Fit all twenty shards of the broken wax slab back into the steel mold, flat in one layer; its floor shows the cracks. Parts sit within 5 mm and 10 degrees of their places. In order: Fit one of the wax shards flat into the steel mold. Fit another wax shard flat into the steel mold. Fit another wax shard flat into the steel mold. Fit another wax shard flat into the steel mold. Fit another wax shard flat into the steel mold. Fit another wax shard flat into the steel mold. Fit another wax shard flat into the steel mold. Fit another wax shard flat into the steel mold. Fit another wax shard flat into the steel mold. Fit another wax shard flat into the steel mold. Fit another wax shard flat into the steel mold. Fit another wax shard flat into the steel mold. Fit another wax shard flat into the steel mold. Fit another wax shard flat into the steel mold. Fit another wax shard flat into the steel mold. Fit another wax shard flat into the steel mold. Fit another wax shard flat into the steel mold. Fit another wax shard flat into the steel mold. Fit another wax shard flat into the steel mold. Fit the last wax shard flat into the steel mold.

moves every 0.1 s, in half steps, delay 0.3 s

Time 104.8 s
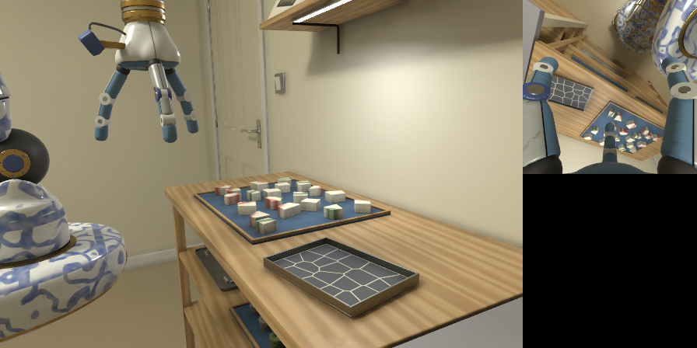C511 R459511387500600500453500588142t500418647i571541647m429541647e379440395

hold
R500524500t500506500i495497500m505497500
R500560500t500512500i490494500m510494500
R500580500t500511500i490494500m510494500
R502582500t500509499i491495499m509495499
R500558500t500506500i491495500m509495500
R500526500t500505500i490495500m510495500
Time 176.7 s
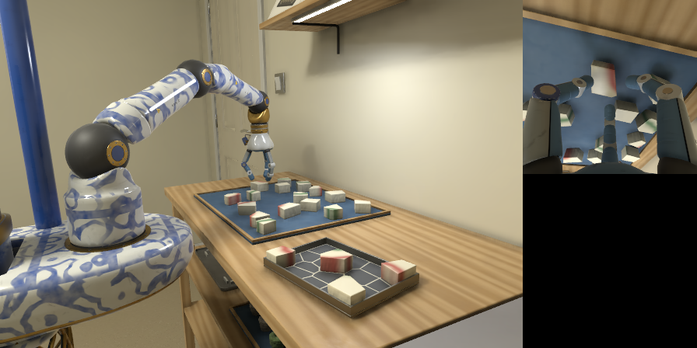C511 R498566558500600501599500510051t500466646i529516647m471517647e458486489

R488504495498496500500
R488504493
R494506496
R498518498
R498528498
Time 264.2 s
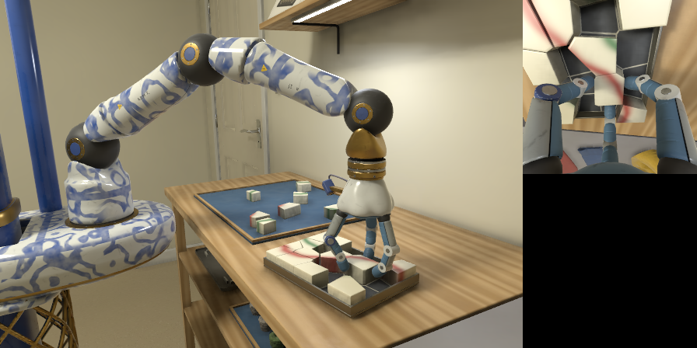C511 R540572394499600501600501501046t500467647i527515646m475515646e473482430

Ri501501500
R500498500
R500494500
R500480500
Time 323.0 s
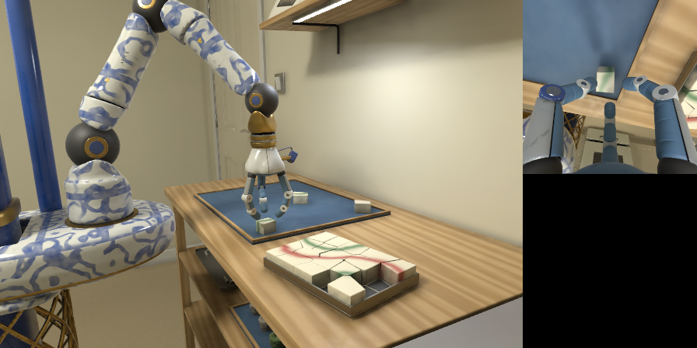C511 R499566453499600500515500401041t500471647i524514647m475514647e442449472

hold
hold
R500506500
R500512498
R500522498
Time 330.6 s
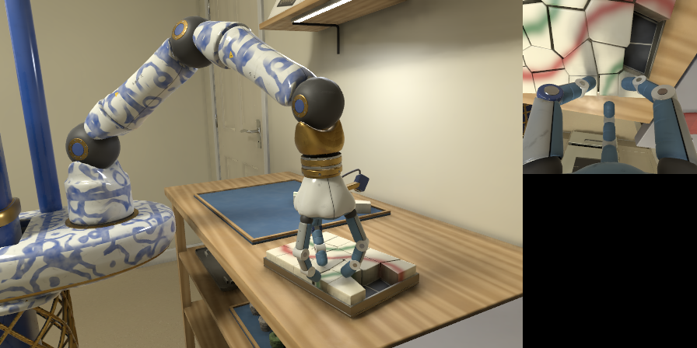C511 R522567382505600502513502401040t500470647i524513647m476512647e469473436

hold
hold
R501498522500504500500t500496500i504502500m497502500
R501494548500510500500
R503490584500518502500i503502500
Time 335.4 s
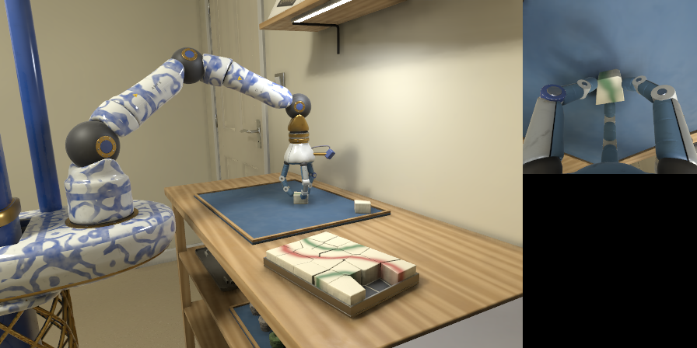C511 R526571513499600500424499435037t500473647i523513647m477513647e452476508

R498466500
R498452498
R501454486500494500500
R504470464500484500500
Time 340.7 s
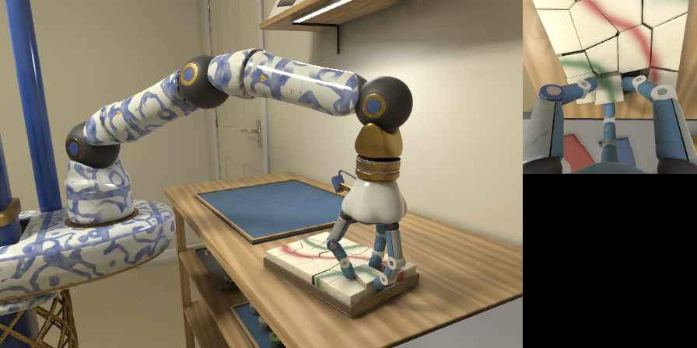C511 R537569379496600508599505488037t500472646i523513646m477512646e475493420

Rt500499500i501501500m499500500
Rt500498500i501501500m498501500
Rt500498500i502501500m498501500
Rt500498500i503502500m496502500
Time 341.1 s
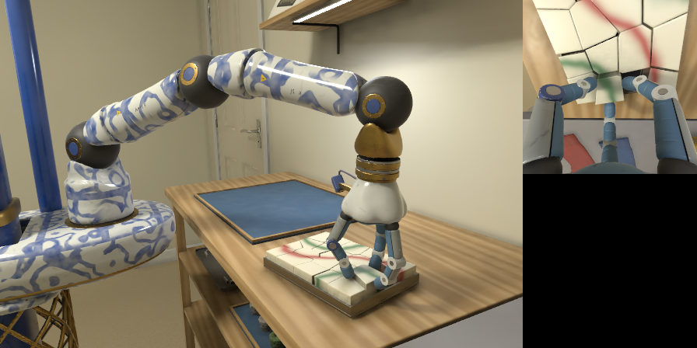C511 R537569379496600508599505488040t500471647i524513647m477513647e475493420

Rm497502500
Rt500499500
hold
hold
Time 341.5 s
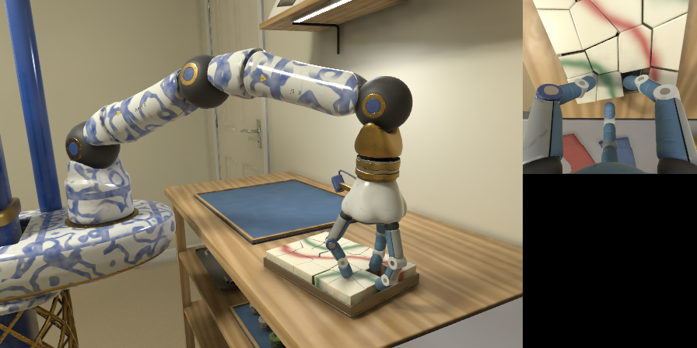C511 R537569379496600508599505488045t500469647i527515647m474514647e475493420

R500496500
R500492500
R500484500
R500480500
R500484500
hold
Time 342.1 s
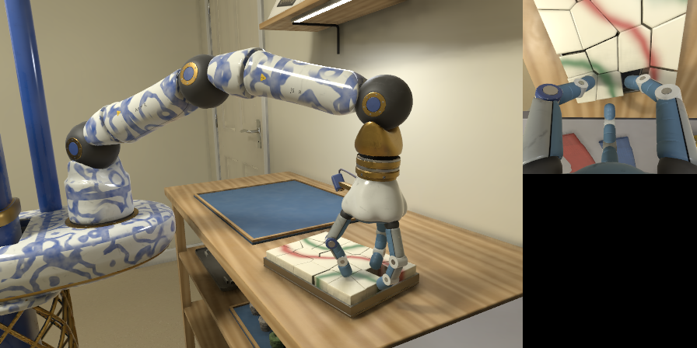C511 R537568379496600508599505488047t500468647i528516647m472515647e475492420

hold
hold
B500497500
B500489500
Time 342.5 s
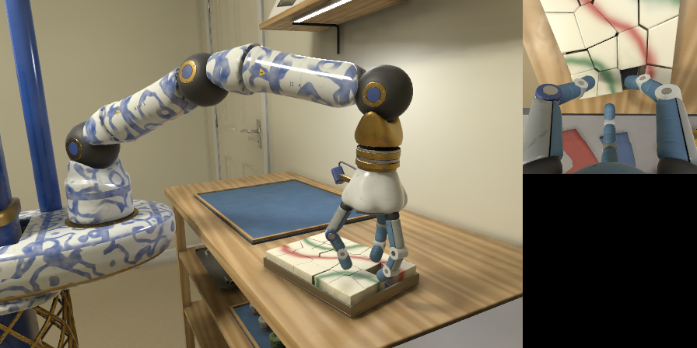C511 R538565379496600508599505488047t500468647i528516647m472515647e474492420

B501481500
B501479500
B500486500
hold
hold
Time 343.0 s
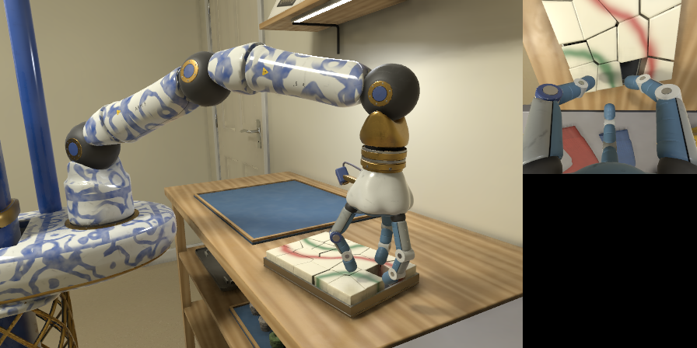C511 R539565375496600508599505488047t500468647i528516647m472515647e476492416

hold
hold
hold
hold
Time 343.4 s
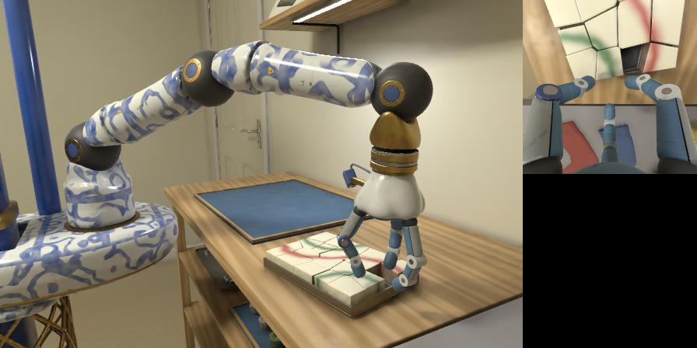C511 R541565372496600508599505488047t500468647i528516647m472515647e478492413

hold
R505498520500490500500t500501500i499500500m501500500
R509494547500478498500t500504499i495497499m505497499
R515490581500464496500t500503500i498499500m502499500
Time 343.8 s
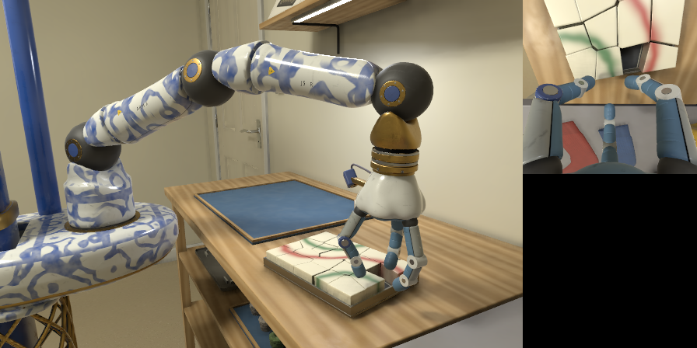C511 R541565372496600508599505488047t500468647i528516647m472515647e478492413

R520488605500452496500t500503499i497498499m503498499
R525488620498444496500t500506499i493496498m507496498
R525488624498444496500t500500501i500500501m500501500
R525492626500442496500t500498501i502501501
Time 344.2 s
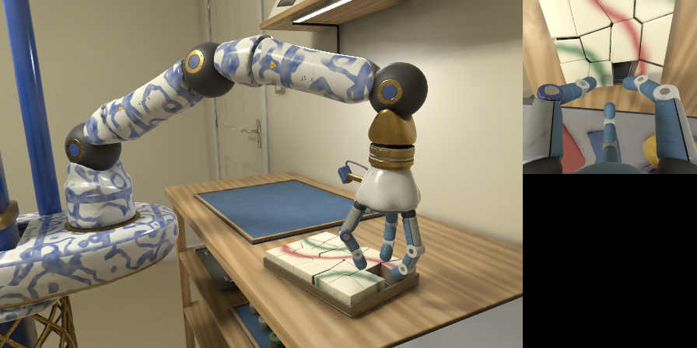C511 R543564381496600508600504502041t500471646i525514646m475514646e478486419

R525496626500442496500m496502501
R527500624500444496500m498501501
R527500626500442496500
R525500624498442498500
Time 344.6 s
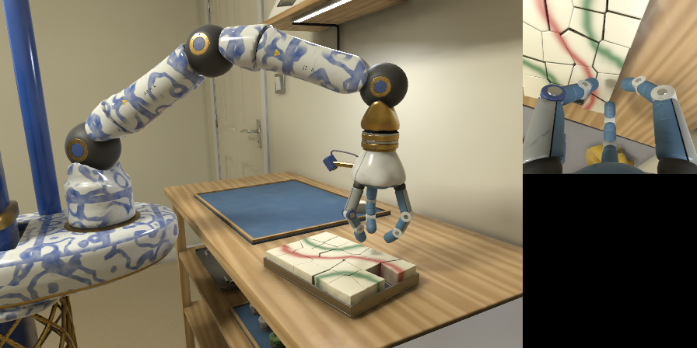C511 R547562403497600505593501537036t500473646i522513646m478513646e477477432

R525500624498442498500
R525500626498442498500
R525500626500442496500
R525506624500444498500
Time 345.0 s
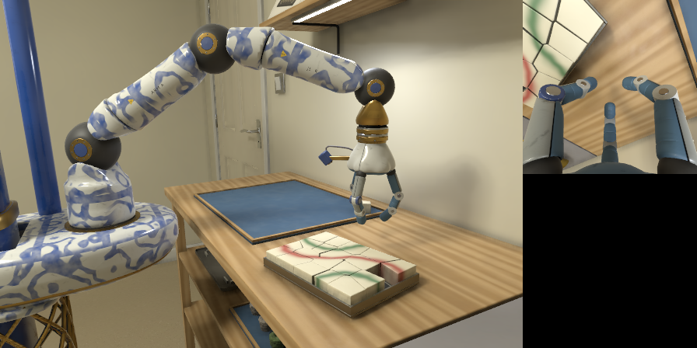C511 R553562432498600503565499576041t500471647i525514647m475515647e477476443

R525512622498444498500
R525514620498446498500
R521514613498448498500
R517512585498460498500
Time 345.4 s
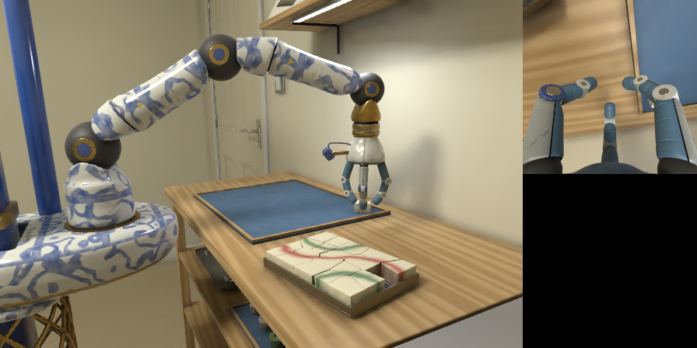C511 R558563458498600502529499596041t500471647i525514647m475515647e480480454

R511508559500472498500
R506504528
hold
R500500500500500500500
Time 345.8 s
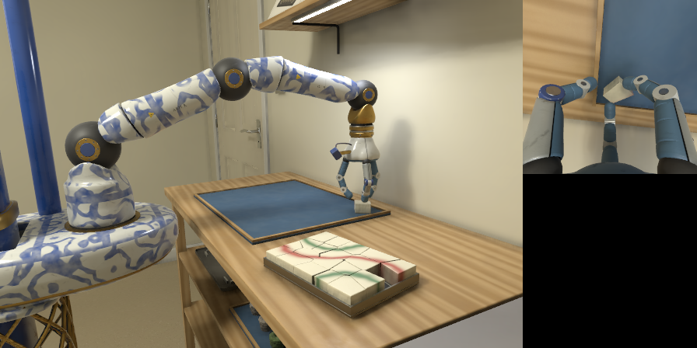C511 R562565481499600499493501600041t500471647i525514647m475515647e484490464

hold
hold
hold
hold
R500498498
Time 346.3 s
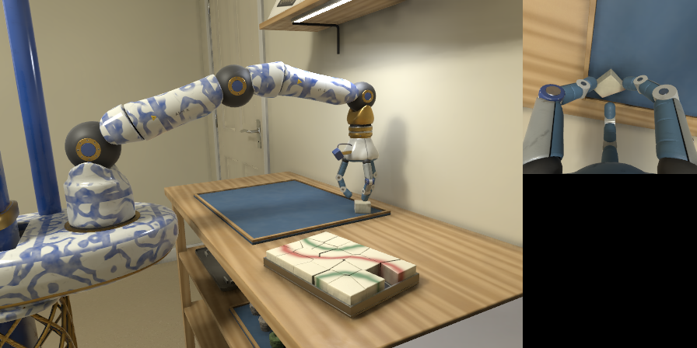C511 R563566484500600500487500599041t500471647i525514647m475515647e485493466

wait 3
R502504500500498500500
R504512500502498500500
R502522500
R500526500
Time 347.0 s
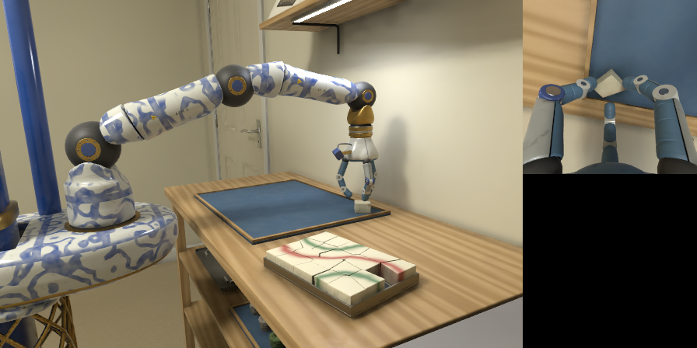C511 R563566484500600500487500599041t500471647i525514647m475515647e485493466

R500518500
hold
hold
hold
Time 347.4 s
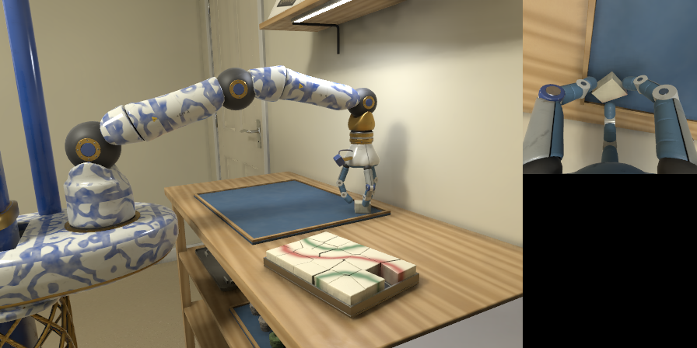C511 R563570484499600500487500599041t500471647i525514647m475515647e485495465

Rt500506500i495497500m505497500
hold
Rt500506500i495497500m505497500
Rt500506500i495497500m505497500
Rt500503498i496498498m504498498
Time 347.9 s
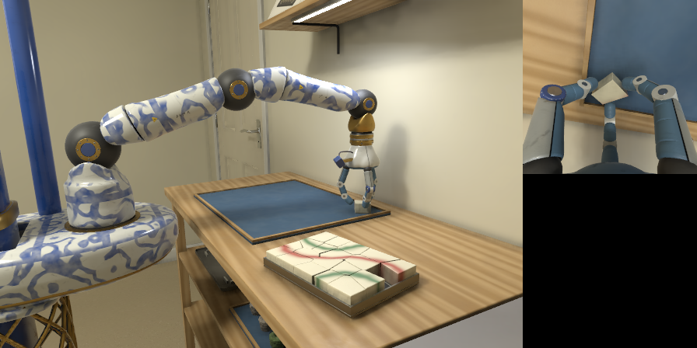C511 R563571484499600500487500599036t500474647i523513647m477513647e485495465

Rt500506497i492496496m508495496
R500494500t500507496i491495495m509494495
R500482500
R500466500i493496497
R500452500t500506498
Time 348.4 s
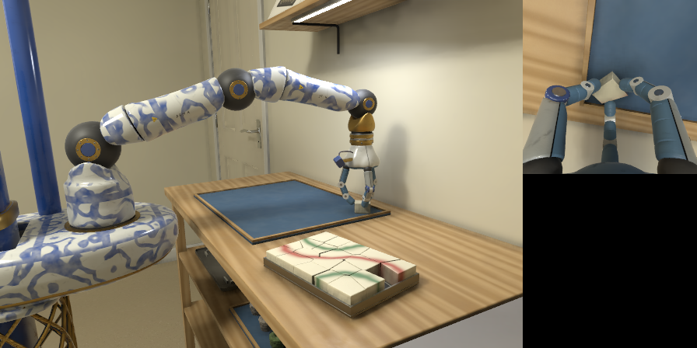C511 R563571484499600500487500599031t500477647i520512647m479512647e485495465

R497454490500502500500
R492470467500506500500
R488478437500512500500
R481476407500520500500
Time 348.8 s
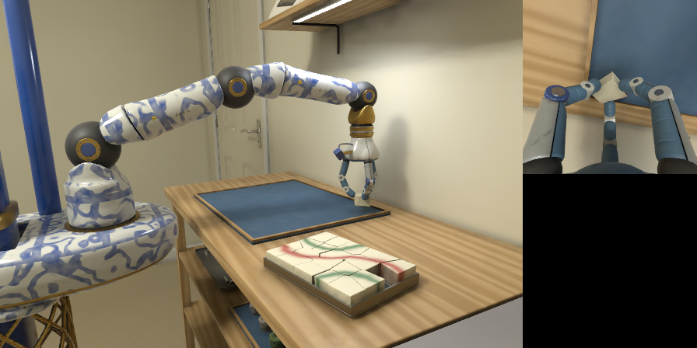C511 R564566484500600500487500599030t500477646i519511646m479512646e485493465

R477474386500526500500
R475478378500528500500
R475486376500526500500
R475494376500526500500
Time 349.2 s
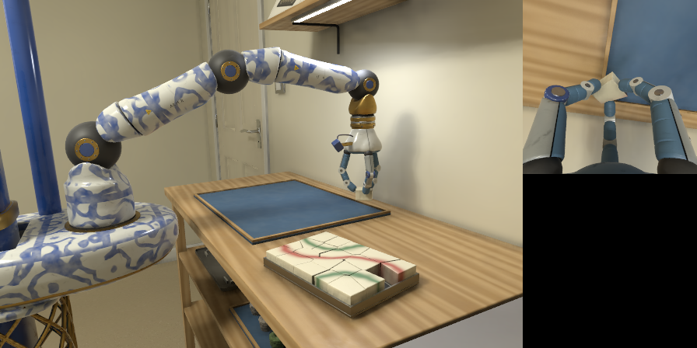C511 R561559472500600500495500600030t500477646i520511646m479512646e482484459

R475498374500528502500
R475500374500528502500e488488457
R475500376500526502500
R475498374500528500500
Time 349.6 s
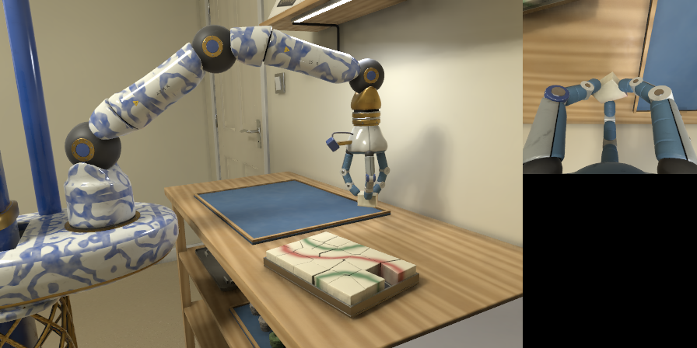C511 R556556447501600501514499599030t500477646i520511646m480512646e476474447

R475502374500528500500
R475506376498526500500
R475510378498526500500
R477512386498526500500
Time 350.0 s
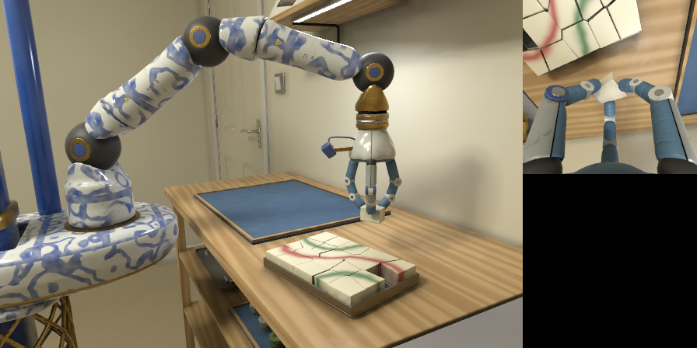C511 R551556421500600501534499594030t500477646i520511646m480512646e474472437

R482510403500522500500
R486506429500516500500
R490502457
R495502484498504500500
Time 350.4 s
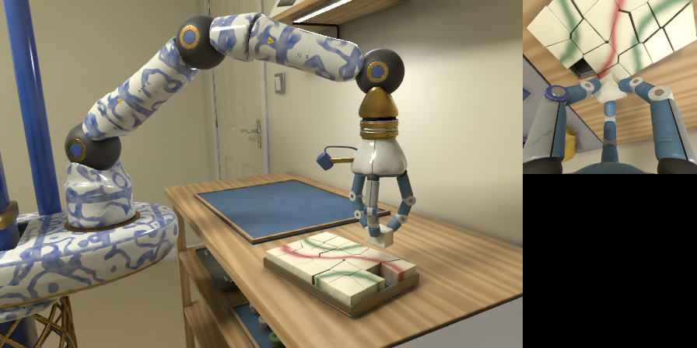C511 R547557398500600501549499587030t500477646i520511646m480512646e473475426

hold
hold
hold
hold
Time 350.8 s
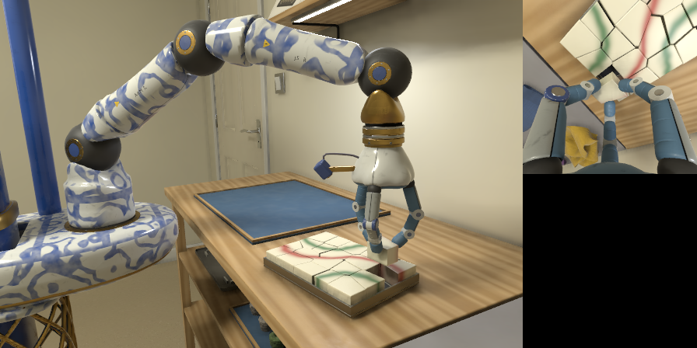C511 R544558385500600501558499582030t500477646i520511646m480512646e473478421

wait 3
R502510500498496498500
R502522500496494498500
R500524502
R500516500498498500500
